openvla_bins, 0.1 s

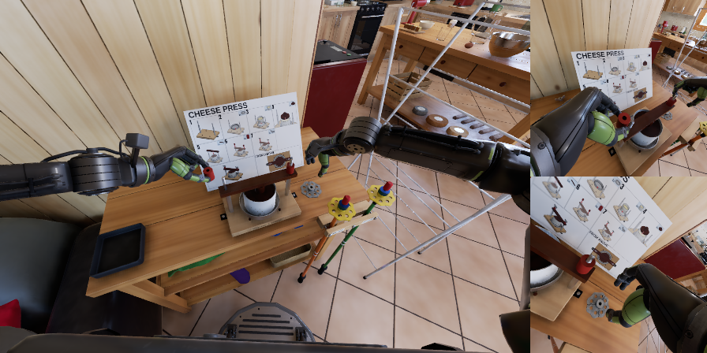R 167 -32 626, 2 65 76, -34 -71 62, 47, tips 15 16 124, 24 78 125, 7 78 126, -10 40 66, -21 39 60. L -156 -9 505, 71 42 57, 8 76 -65, 10, tips 16 -28 125, 16 -60 125, 7 -45 62, -10 -43 56, -22 -42 50. Base. Head 2 49. Camera 603, 0 -66 -75

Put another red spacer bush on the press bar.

128 128 128 128 128 128 125 128 128 128 128 128 128 128 128 128 128 128 128 128 128 128 130 128 128 128 128 128 0 128 128 128 128 128 128 128 128 128 128 128 128 128 128 128 128 128 128 128 128
